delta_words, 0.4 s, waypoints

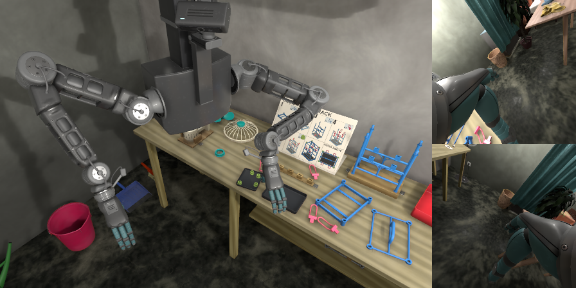R -337 829 564, 0 100 0, 54 0 -84, 96, tips 15 -12 123, 21 106 124, 4 106 125, -13 107 122. L 179 861 726, 1 100 0, -21 0 98, 96, tips 15 37 106, 21 -130 107, 4 -131 108, -13 -130 104. Base. Camera 1078, -2 63 78, 100 3 0

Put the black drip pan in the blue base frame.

R right 0 tipaway 0 L right 82 down 63 away 94 cw 28t500500500i500500500m500500501r500501501 B500500500
